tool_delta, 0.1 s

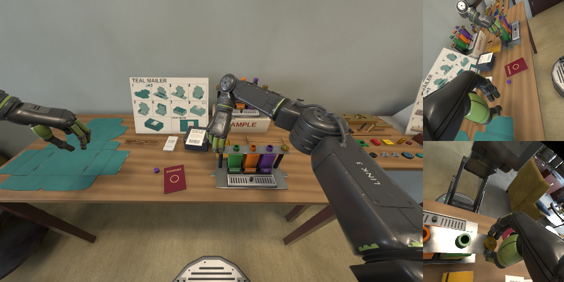R 39 391 389, 0 100 0, -40 0 -92, 28, tips 15 25 124, 24 68 125, 6 69 125, -10 40 66, -21 39 60. L -396 293 293, 1 100 0, -88 1 -47, 14, tips 15 -32 124, 23 -61 126, 7 -61 125, -10 -40 66, -21 -39 59. Base. Head 0 43. Camera 531, 0 68 73, 100 0 0

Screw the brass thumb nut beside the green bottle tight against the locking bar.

R501499502500500500492t500504500i500495500m501495500r500500499l500500500 L500500500t500500500i500499500m500499499r500500500l500500500 B500500500 E500500
